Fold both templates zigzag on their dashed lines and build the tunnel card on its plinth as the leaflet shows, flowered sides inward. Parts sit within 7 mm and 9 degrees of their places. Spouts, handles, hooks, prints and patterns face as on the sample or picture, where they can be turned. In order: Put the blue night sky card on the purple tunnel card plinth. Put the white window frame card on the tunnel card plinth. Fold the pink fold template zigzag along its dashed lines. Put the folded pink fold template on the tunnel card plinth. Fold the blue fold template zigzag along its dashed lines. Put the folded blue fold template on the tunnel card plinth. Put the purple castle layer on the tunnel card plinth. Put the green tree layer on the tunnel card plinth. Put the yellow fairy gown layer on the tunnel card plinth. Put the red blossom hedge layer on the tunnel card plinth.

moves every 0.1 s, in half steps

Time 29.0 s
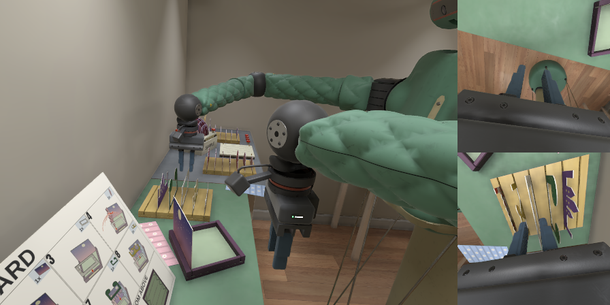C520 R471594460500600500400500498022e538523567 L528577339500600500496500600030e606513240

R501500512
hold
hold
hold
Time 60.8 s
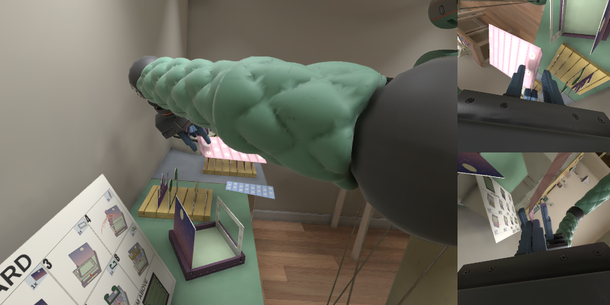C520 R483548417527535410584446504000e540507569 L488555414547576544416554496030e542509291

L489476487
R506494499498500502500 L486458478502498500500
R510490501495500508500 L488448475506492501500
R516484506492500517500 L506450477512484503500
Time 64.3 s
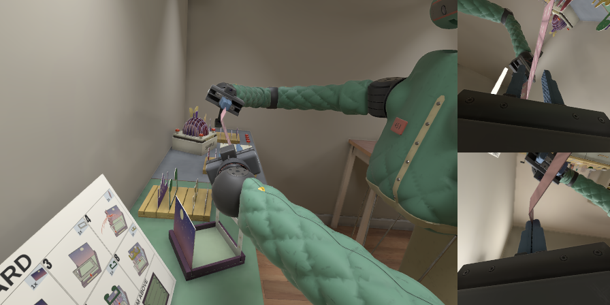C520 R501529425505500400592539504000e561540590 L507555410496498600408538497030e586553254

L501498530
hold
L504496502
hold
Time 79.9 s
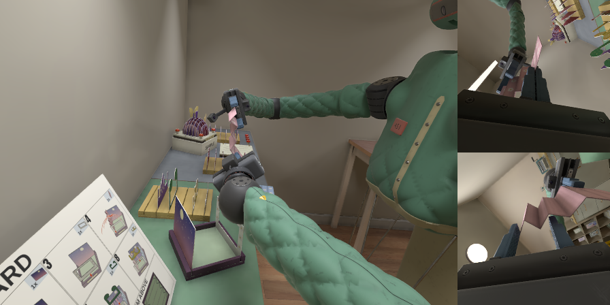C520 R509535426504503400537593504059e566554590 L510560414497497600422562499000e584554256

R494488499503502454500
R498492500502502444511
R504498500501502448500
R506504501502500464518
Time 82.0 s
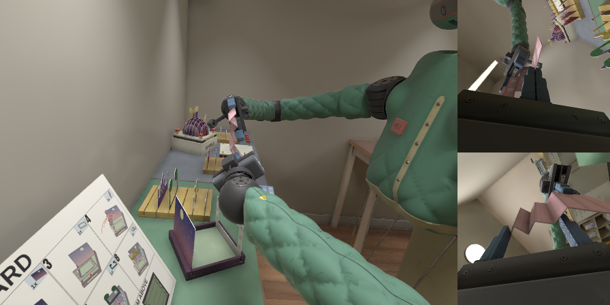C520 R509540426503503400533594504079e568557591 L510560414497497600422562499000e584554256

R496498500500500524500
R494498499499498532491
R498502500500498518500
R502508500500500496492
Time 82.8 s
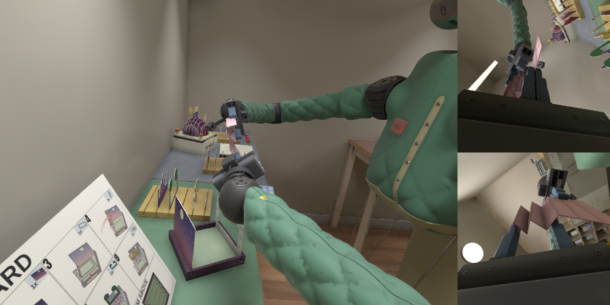C520 R509544426503502400533594503043e568560590 L511560414497497600422562499000e584554256

R502510500503500474500
R500510500501500470488
R498512502501502468500
R500512502501502466490
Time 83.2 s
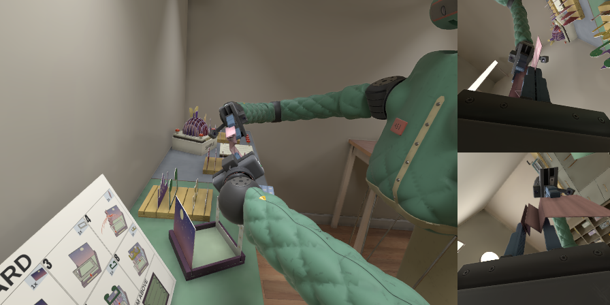C520 R508547426503503400553585504022e568558591 L510560414497497600422562499000e584554256

R500512500502502462489
R500512500502500462490
R502506500500500476481
hold
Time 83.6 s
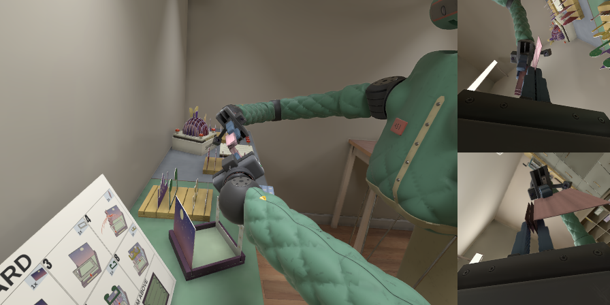C520 R508549427504502400570571504014e568556591 L510561414496498600422562499000e584554255

hold
hold
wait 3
L504496500502502500514
Le491500505
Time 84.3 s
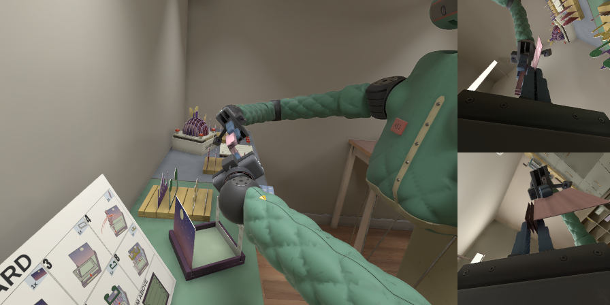C520 R508549427503502400570571504014e568556591 L511560414497497600422562499012e584554255

hold
hold
R498492500 L506502501
R490482499 L514512501
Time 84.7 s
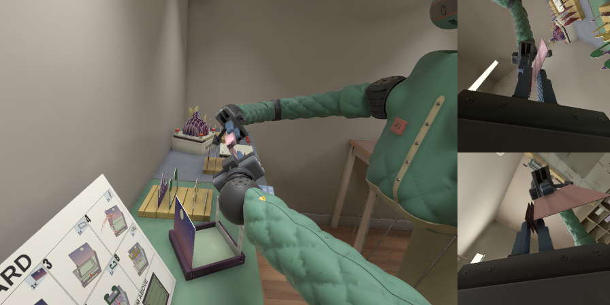C520 R507548426503502400570571504014e568556591 L511561414497497600422562500014e584553255

R484474498 L520520502
R482472498 L520522502
R488478499 L516514502500498502486
L510506501
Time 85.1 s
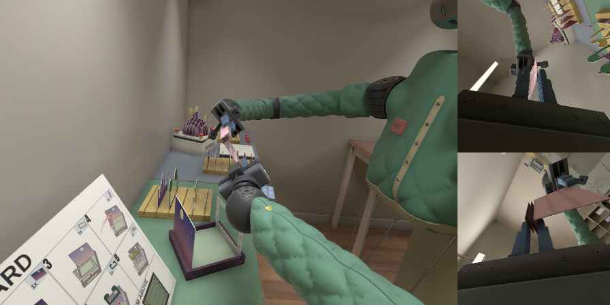C520 R504544426503502400570571504014e565553590 L514565414497497600421562499014e586556255

L504500500500500500500
hold
R502498500
hold
R502496500500500496500 L502496500502500502500
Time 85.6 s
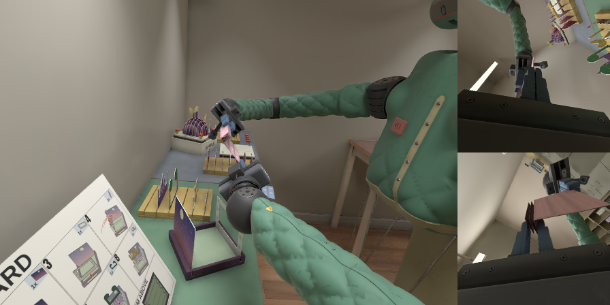C520 R504544426503502400570571504014e565553590 L514566414496497600422562499000e587556255

R502496500501500490500 L504496500501500506500
R500496500500500480500 L502496500501500514500
R498496500501500468500 L502498500500500524500
R498496500502500458500 L502498500499500530500
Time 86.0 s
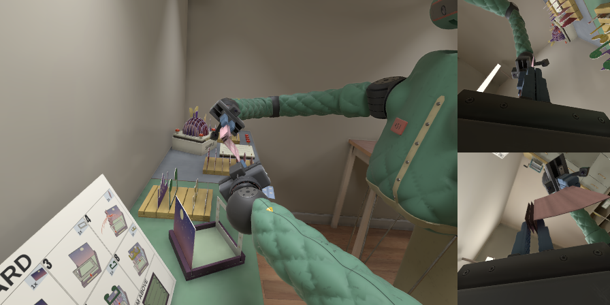C520 R503543426503503400579561504014e565550590 L514566414497497600416554499000e587558255

R500496500501500454500 L502496500499500534500
R504496500501500454500 L502496500500498538500
R508498501503500454500 L502496500500498542500
R512500499502500460500 L502496500500498538500
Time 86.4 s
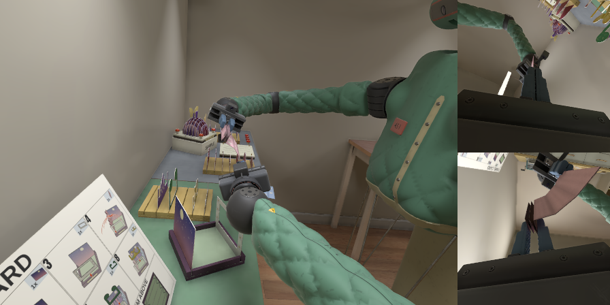C520 R503543426503503400595531503014e564545591 L515566414497497600404529497000e588562256

R516500500501500474500 L502494500501500526500
R518496500 L502498502501500508500
R520496500499498508500 L502496502501500492500
R522498500498498518500 L502496502502500482500e487492505
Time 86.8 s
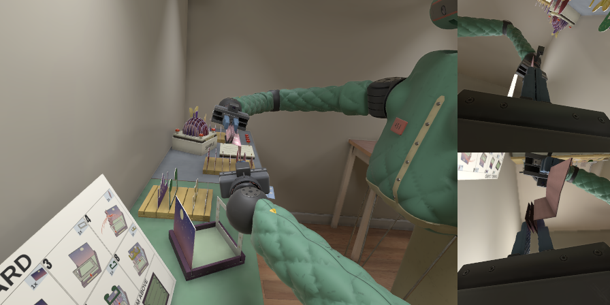C520 R506543426503503400598522503014e565544592 L515566414497497600402521497000e589563256

R522500500500498522500 L502496502502502478500
R522502500500498524500 L502496500502502476500
R522506500499498526500 L502500500501500474500
R518508500497498526500 L502498500501500474500
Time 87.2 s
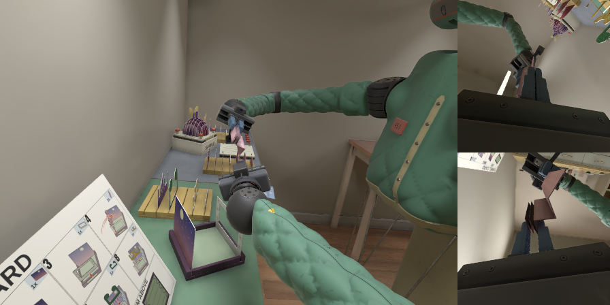C520 R510544426503503400592538504014e567546593 L515566414496497600407537498000e588561256

R516512500499498526500 L502496500501502474500
R514514499499498526500 L502496502501502474500
R514514501499498526500 L502498502501502474500
R512516501500498524500 L502498502500502476500
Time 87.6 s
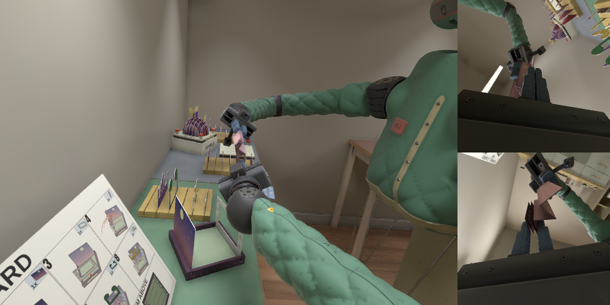C520 R513547427503502400583555504014e569551594 L514566414496497600416554499000e587558255

R508516501500498524500 L502496500500502476500
R504514498500498520500 L504496500502502480500
R502510498501498514500 L504498500501502486500
R502504500 L502498500501500492500
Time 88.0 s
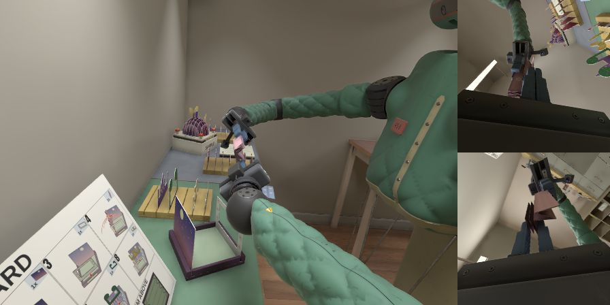C520 R513550427503503400575566504014e570555593 L515566414497496600424565500000e587557255

R504500500500498502500
hold
hold
hold
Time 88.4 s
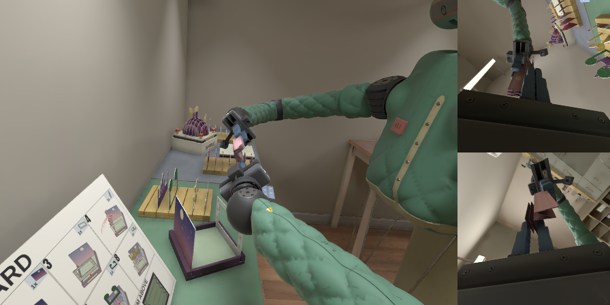C520 R513551427503502400574567504014e571555593 L514566414496497600425567499000e587557255

R504496500502498504500 L504496502499502506500
R508492499501498508500 L504496502499502512500
R514486499500498516500 L504496502498502520500
R520482500500496524500 L504498502499500530500e493510507
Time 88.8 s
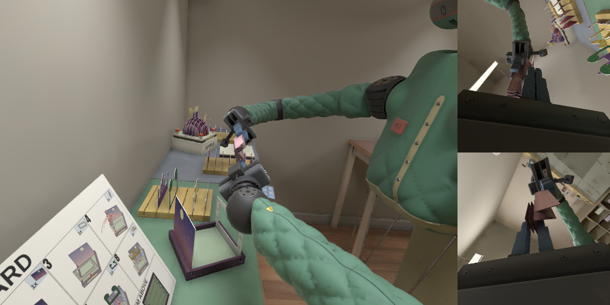C520 R515550427503503400569572504014e571555594 L515565414497497600420560499000e587557255

R524480500499496528500 L504498502498500536500
R524478498499496530500 L502498500498500540500
R522480498499498530500 L502498500498500538500
R518484498499498526500 L502498500499500534500
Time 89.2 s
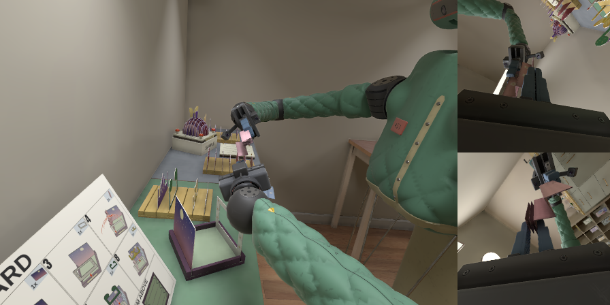C520 R518546427503503400554584504014e572555595 L515565414496497600408539498000e588561256

R514488499498498520500 L502498500498500524500
R510492499499498514510 L502496500498502516500
R508492499500498516500 L502498502499502508500
R508490499500498522508
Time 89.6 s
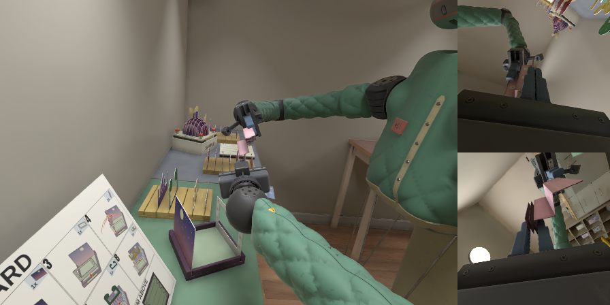C520 R521544427503503400541591504023e573556595 L514565415497497600403524498000e588563256

R506488499499498528500 L504498500
R504486498499498532512
R506486501499498532500
R508486501499498530526
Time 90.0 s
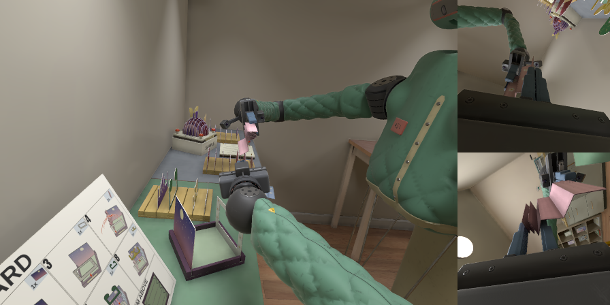C520 R521542427504504400519598504026e573558594 L515565415497497600403524498000e588563256

R508484501497500528500
R510486499497500528514
R514486499499500528500
R514488499499498526512
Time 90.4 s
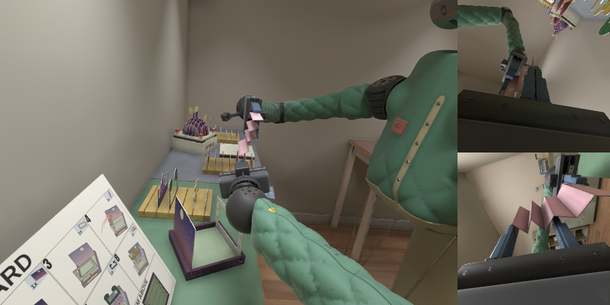C520 R523540427504503400499600503061e574559594 L515565415497497600403524498000e588562256

R512490501500498522500
R510492501499500514514
R504488502501500494500
R498484502501500472503
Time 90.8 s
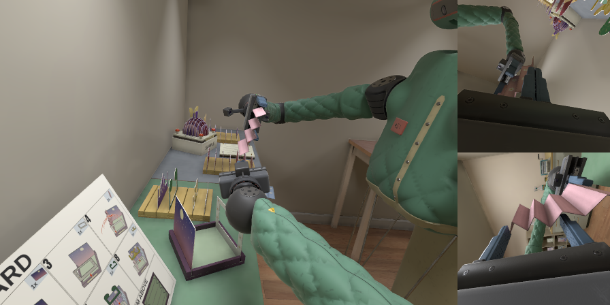C520 R525538427504503400489599503087e574559594 L515565415497497600403524498000e588562256

R488484503503502454500
R484490502502502442500
R481496504502502436500
R481500504503502434500
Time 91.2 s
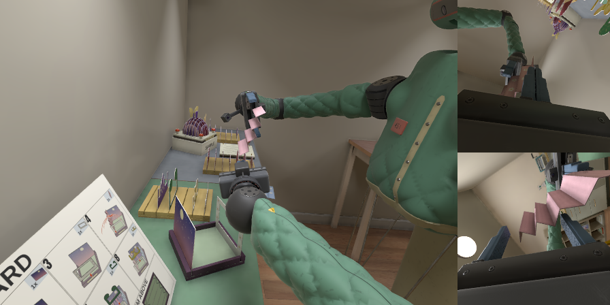C520 R521536428504503400530595504090e572554595 L515565415497497600403524498000e588562256

R490500503504502436500
R496500504504502438485
R500498504503502448500
R502498504502502462500
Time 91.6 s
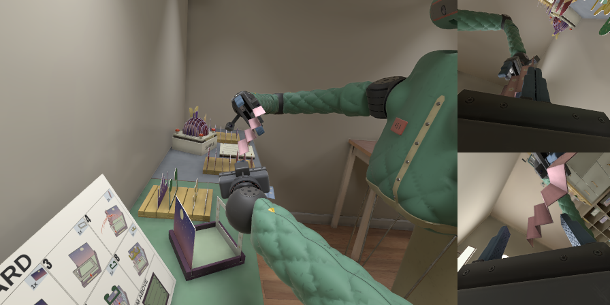C520 R519537428504503400569572505089e571547596 L515565415497497600403524498000e588562256

R504496502500502480500
hold
hold
hold
hold
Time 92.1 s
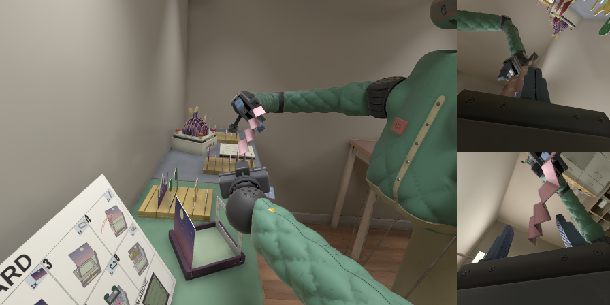C520 R519537429504503400575566505075e572546597 L515565415497497600403524498000e588562256

R502498500
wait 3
R506500501502500502490
R510502501502500504479
R510500501499500510500
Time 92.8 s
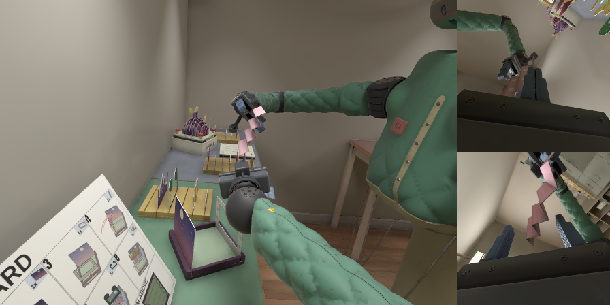C520 R520537429503504400574568505062e572546597 L515565415497497600403524498000e588562256

R508500499499500514461
R506498499500500524500
R504498500499498534483
R504496500498498536500
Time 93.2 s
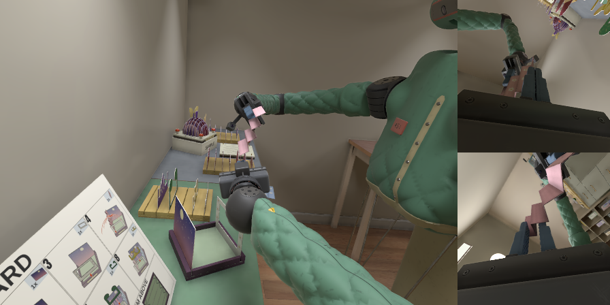C520 R521537429504503400559581505018e573548597 L515565415497497600403524498000e588562256

R504496500499500532500
R504496500500500520500
hold
R502498500500500502500
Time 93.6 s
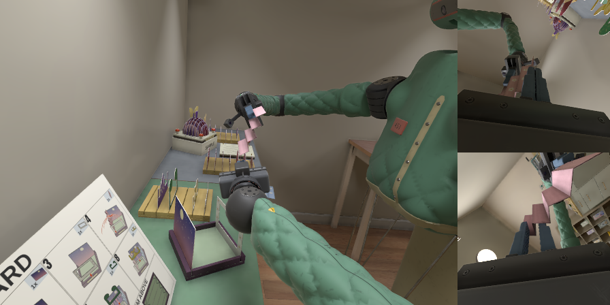C520 R521537429503504400549587505018e573550597 L515565415497497600403524498000e588562256

R502498498500500500482
R502498498500500500500
hold
hold
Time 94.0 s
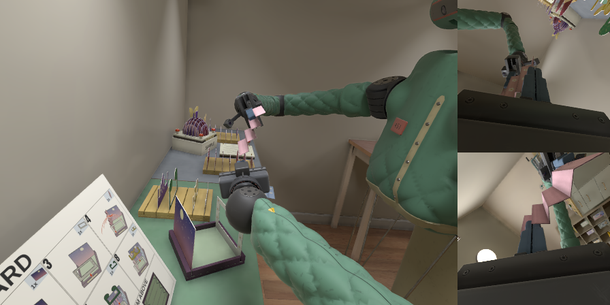C520 R521537429503504400549587505000e573550597 L515565415497497600403524498000e588562256

L502496500500500500514
hold
L502496500500500500532
L504494500501500494500
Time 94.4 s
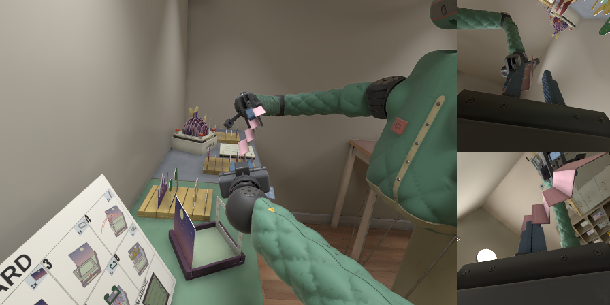C520 R521537429503504400549587505000e573550597 L515565415497497600403524498032e588562256

L508490501501500486521
L512484501500500478500
L514478499501502470521
L514474499502502464500
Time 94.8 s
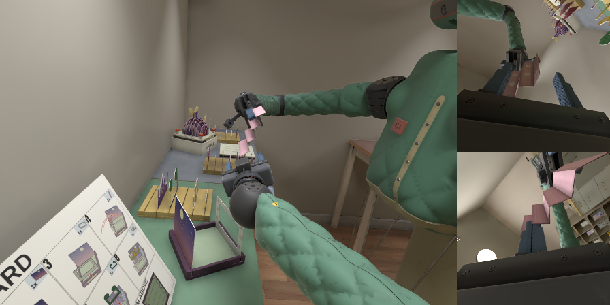C520 R521537429503504400549587505000e573550597 L517562415497497600409542499073e588559255

L514476501502502464518
L514474501502500464500
L512478499502500462503
L506480499502502464500
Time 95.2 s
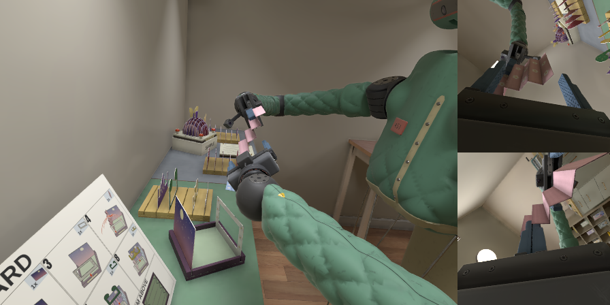C520 R521537429503504400549587505000e573550597 L519558415497496600424565500094e588553253

L500486500501502468500e484476502
L498492500500500480500
L500496500
hold
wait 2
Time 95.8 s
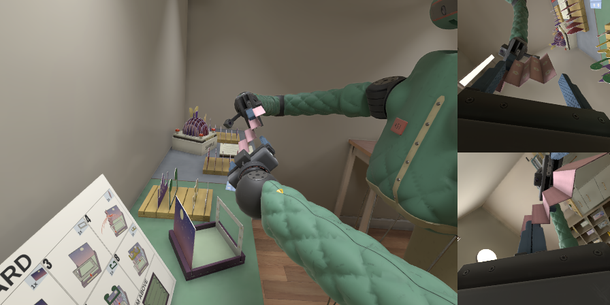C520 R521537429503504400549587505000e573550597 L518557415497497600433574500094e587549253

L504496500501502494500
L504496500501502488500
L504494500501500486500
L504494500501500486500
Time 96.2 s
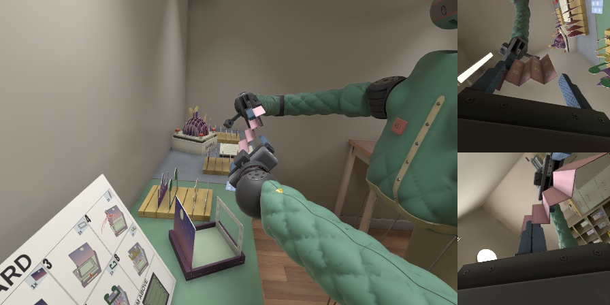C520 R521537429503504400549587505000e573550597 L519556415497496600438578501094e586549253

L508490501501502486500
L512488501501502486500
L510490501499500486500
L504492500500500484492
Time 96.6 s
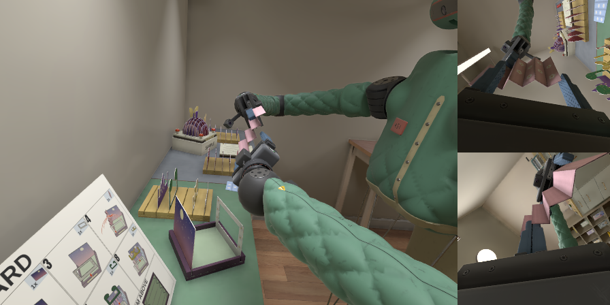C520 R521537429503504400549587505000e573550597 L520555415497496600447585502094e587547252

L496494500501502472500
L494496499502502464482
L498492500
L504486500500500502490
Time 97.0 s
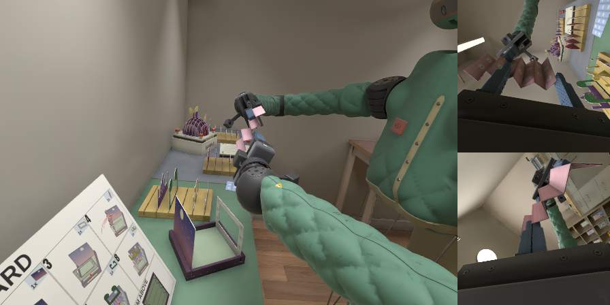C520 R521537429503504400549587505000e573550597 L519554415498496600464593503076e585544252

L508484499499500514500
L510484499500498516490
L508484499500498518500
L506486501500500522488
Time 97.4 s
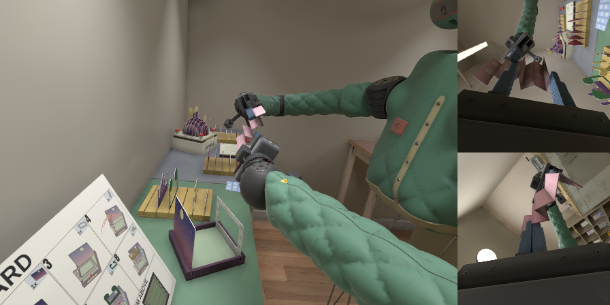C520 R521537429503504400549587505000e573551597 L520551415497496600456590503056e586544252

L504484500499500528500e494502503
L502484500499498532487
L502482500498498536500
L502482500498498536490
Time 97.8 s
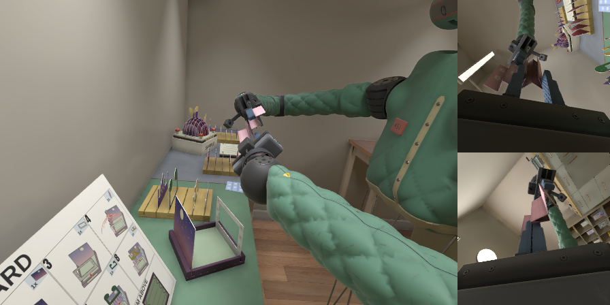C520 R521537429503503400549587504000e573551597 L520548414497496600435576501031e587545252

L502482498500498540487
L502482498500498542478
L502488500499500528500
L502492500
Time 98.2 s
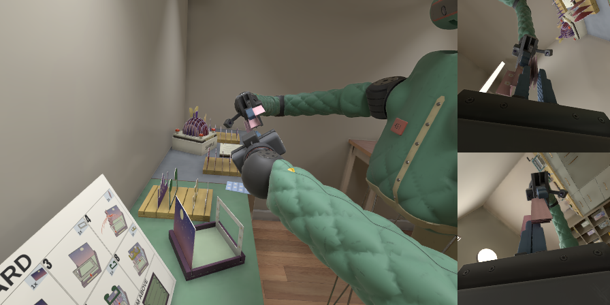C520 R521537429503503400548587504000e573551597 L520546414497496600418557500014e587547252

hold
hold
hold
hold
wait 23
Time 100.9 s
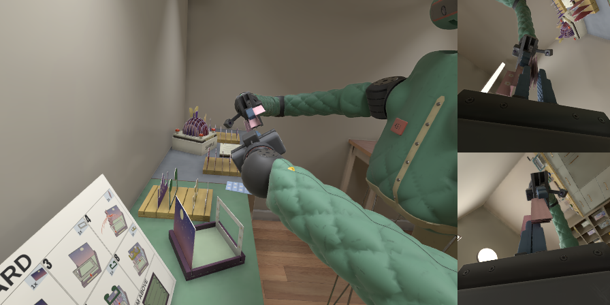C520 R521537429503503400548587503000e573551597 L520546414498497600417556500014e587547252

hold
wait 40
L502500500503500488510
L502504500502500476508
L502508500501502466500
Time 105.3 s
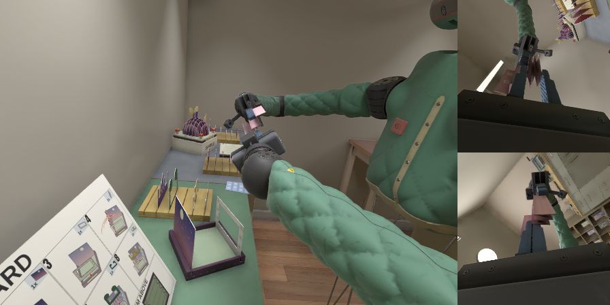C520 R521537429503503400549587504000e573551597 L520546414497496600422563500024e587547252

L502508500502502460510
L502508502502502460500e487488505
L504510500502502460525e490486503
L506510501502502464500
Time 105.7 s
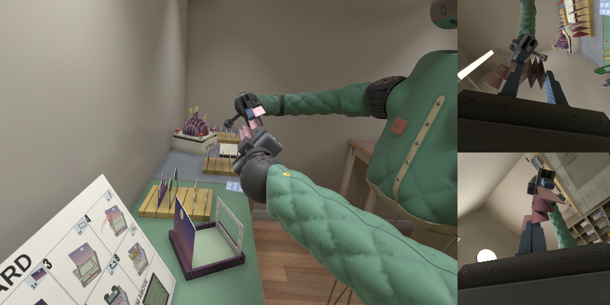C520 R521537429503504400549587505000e573550597 L520548414498496600444583502047e586544252

L508510501501502466512
L510510501499502466500
L512510501499500466513
L512508501501500474500
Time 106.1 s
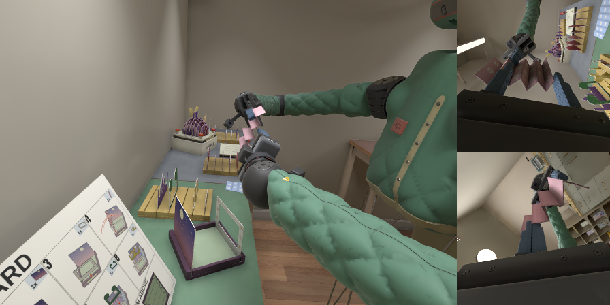C520 R521537429503504400549587505000e573550597 L522551415497496600467594503072e586542251

L510504501502500482511
L508502501
L506504501500500502505
L504504500499500508500
